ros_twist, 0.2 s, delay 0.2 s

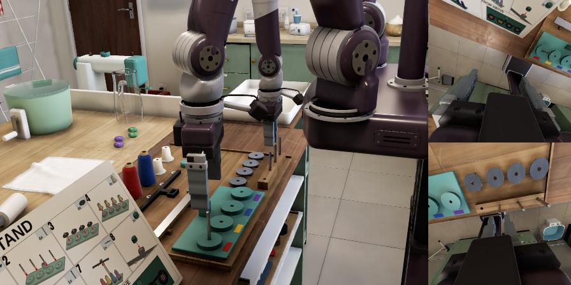R 293 -177 133, -1 1 -100, 1 -100 -1, 22. L 245 411 283, 0 -1 -100, 18 -98 1, 94. Base. Camera -40 1059 650, 35 -86 -38, -93 -36 -4

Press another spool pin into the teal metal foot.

right_twist: {linear: {x: -0.001, y: 0.003, z: -0.008}, angular: {x: 0.00, y: 0.00, z: 0.00}}
right_gripper: {position: 0.022}
left_twist: {linear: {x: -0.003, y: 0.003, z: 0.000}, angular: {x: 0.00, y: 0.00, z: 0.00}}
left_gripper: {position: 0.094}
cmd_vel: {linear: {x: 0.000, y: 0.000}, angular: {z: 0.00}}
